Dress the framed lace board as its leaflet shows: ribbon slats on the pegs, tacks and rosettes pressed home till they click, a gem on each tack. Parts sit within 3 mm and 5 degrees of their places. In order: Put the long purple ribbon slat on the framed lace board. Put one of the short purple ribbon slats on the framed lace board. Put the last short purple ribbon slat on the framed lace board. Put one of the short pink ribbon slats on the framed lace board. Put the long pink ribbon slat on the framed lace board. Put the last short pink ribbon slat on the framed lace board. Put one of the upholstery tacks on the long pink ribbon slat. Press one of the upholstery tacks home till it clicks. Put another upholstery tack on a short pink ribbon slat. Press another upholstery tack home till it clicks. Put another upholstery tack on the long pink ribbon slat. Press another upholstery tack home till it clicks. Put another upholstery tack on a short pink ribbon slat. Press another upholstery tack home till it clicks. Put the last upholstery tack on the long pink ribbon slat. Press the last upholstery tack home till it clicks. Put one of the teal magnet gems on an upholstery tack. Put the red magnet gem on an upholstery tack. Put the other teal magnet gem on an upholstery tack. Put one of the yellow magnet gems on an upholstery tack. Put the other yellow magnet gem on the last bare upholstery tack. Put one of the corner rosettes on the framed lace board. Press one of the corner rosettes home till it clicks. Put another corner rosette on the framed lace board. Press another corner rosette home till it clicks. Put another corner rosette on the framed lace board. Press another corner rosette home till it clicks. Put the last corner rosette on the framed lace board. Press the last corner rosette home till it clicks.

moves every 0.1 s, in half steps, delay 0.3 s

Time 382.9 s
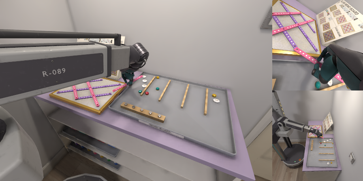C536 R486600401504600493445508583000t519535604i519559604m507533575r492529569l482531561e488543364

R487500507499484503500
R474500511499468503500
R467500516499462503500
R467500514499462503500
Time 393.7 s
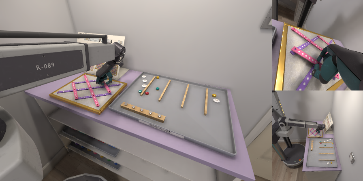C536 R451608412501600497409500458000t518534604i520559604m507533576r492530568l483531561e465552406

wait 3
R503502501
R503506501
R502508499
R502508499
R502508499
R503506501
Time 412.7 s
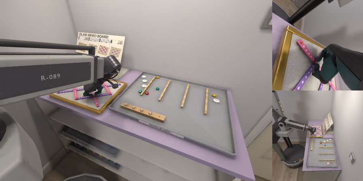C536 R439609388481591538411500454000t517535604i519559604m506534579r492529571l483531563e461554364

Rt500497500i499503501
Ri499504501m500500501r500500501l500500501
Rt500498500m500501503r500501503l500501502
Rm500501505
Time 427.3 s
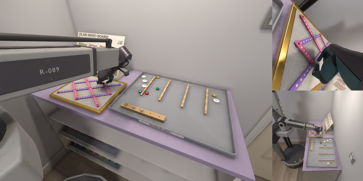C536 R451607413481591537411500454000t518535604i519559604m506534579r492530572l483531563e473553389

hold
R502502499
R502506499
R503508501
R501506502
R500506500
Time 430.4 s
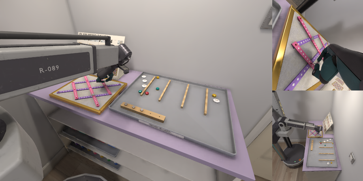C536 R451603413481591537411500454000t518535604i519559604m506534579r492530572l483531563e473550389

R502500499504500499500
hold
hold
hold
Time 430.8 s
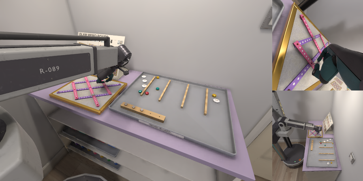C536 R451604413482589543411504454000t518535604i519559604m506534579r492530572l483531563e472550386

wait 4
R502506499
R502512499
R502512499
R500508500
R499508503
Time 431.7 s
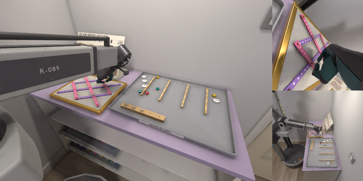C536 R451604413482588543411505454000t518535604i519559604m506534579r492530572l483531563e472550385

R497508503
R501508502
R502506499
R504504499
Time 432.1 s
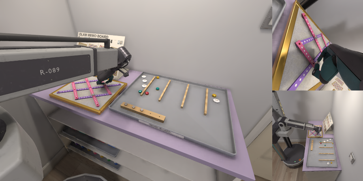C536 R451606413482588543411505454000t518535604i519559604m506534579r492530572l483531563e472552385

hold
hold
hold
R502504499
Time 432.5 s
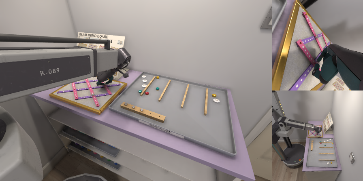C536 R451607413482588543411505454000t518535604i519559604m506534579r492530572l483531563e472553386

R502506499
R501506502
R499506503
hold
R502504499
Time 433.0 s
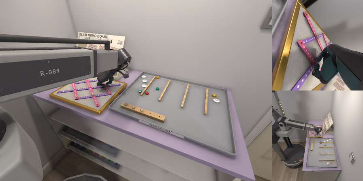C536 R451608413482588543411505454000t518535604i519559604m506534579r492530572l483531563e472554385

hold
hold
hold
Rt500501499i500499500
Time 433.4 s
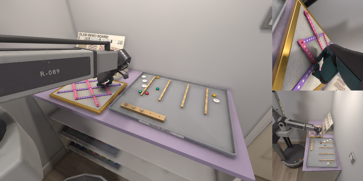C536 R450609413482588543411505454000t518535604i519559604m506534579r492530572l483531563e472555386

Rt501500500i500499500r500500499
Rt500499500i500501500r500499500
Rr499500500
Rt500498500i500502500r500500499
Rt500498500i500502500r500501500
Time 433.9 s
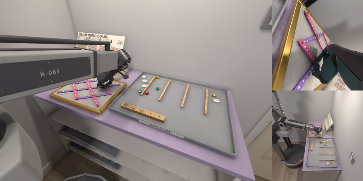C536 R450609413482588543411505454000t518535604i519559604m506534579r492530572l483531563e472555386

Rt500496501i499505501m500501503r500501503l500500502
Rt500497500l500500504
Rm500501503r500501503l500500504
Rm500501503r500501503l500500504
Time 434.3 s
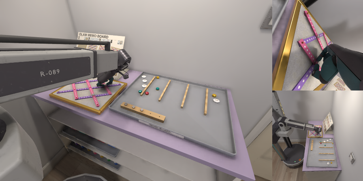C536 R450609413482588543411505454000t518533604i519561604m506534579r492530572l483531563e472555386

Rm500501503
Rm500501503l500501502
Rm500501503l500501502
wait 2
R503496501l500501501
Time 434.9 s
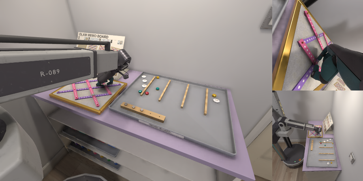C536 R450609413482588543411505454005t518530604i518565605m506536586r492531578l483532569e472555386

R503492501
R500490500
R500490500498500501500t499502500i500498499
R501492502488500496500t500505500i501495499l500500501
R501496504475500490500
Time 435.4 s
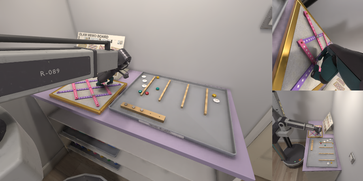C536 R451608413482588543411505454005t518530604i518565605m506536586r492531578l482532570e472554386

R499500504470502487500i501495499
R499500504470502487500i501496499
R499500504468500488500t500501500
R499500504468500488500t500502500i500498500
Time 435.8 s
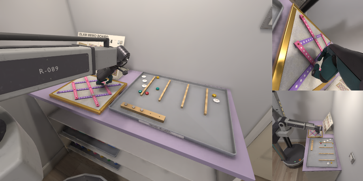C536 R450607413486593533412504453000t518535604i519561604m506536586r492531578l482532570e471552389

R499500504468500488500t500503500
R499500504471502489500t500503498i500496498m500500499r500500499l500500499
R501504504481502494500t499500500i500499500m500500501r499500500l500500501
R503508501492500496500t500500499i500499499
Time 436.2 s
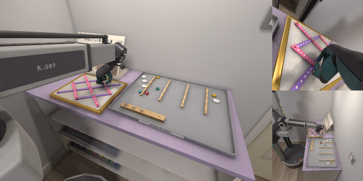C536 R450607413495599512412501453000t518537604i519557604m506536586r492531578l482532570e467551400

R502510499t500500501i500502501m500500501
R500512500
R502512499
R502516499r500500499
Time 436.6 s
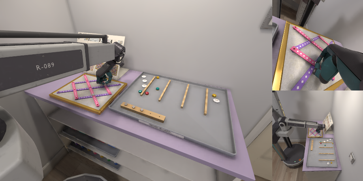C536 R450608413500600500411500454000t517538603i519556603m507536587r491531578l481532571e465552406

R502518499
R502518499t500500502i499502502
R502518499t501500503i499502503
Rt500499502i499501502
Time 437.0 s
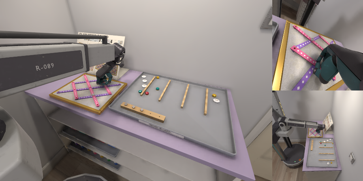C536 R450610413500600500411500454000t517539602i520556602m507536587r491532578l481532571e465553406

Rt501502501i500498501m500499498r500499498l501500499
Rt502505499i501496499m500498496r501499496l502499496
Rt502506498i501494498m500498496
R503510501i501495499m500498496r500499496l502500496
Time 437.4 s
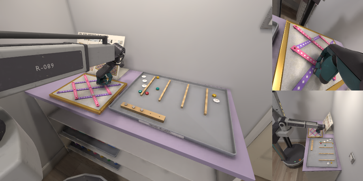C536 R450610413500600500411500454000t517539602i520556601m507536587r491532578l481532571e465553407

R500502500t501504501i500499501m500498496r500499496l502500496
R500494500t501502502i500501502m500498496r500499496
R500486500t501501502i499502502m500499496r500499496l501499496
R502482499m500499496r500499496l500500497
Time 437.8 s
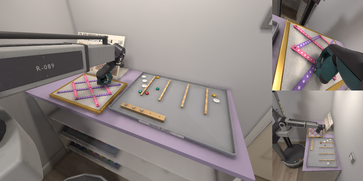C536 R450610413500600500411500454000t517541600i520552600m507534582r492530574l483531566e465554407

R503478497t500497502i499503502m500504507r499502505l499502508
R516472486504504501500t500494503i499506502m500504506r499502505
R532470470506510500500t500491502i499509502m500503506
R553480447513516500500t500490501i498510501m499501503r500500502l500501502
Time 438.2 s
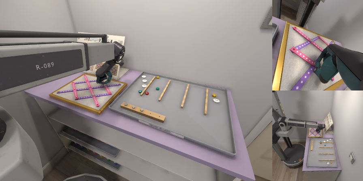C536 R450607413500600500411500454000t518542603i520554602m507532578r492529570l483531561e465552406

R571494430515522501500i499507501r500500501l500500502
R582500420517524500500m500501502
R585500417517526500500t500498499i500501500
R583500417519524500500m500500501
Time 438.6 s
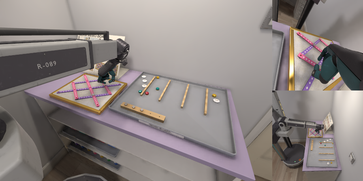C536 R458602405500600507408503461003t517532605i518565605m506536585r491531578l482532569e470546397

R583502417520524501500
R583502417518524502500
R583502417518524502500
R584502419518524504500
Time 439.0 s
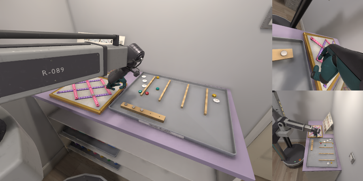C536 R475602389502598520402506479007t517529604i518566605m506536587r491532579l482532570e485545372

R582502420518524504500
R577502424517522505500
R569502433514520503500
R553510451510514503500
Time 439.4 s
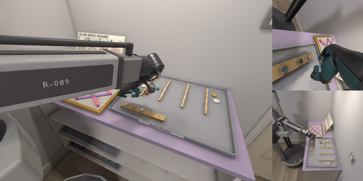C536 R492602372503594533400504498007t517529604i518566605m506536587r491532579l482532570e498546347

R534518471505508502500
R517516488
R505508496500502500500
hold
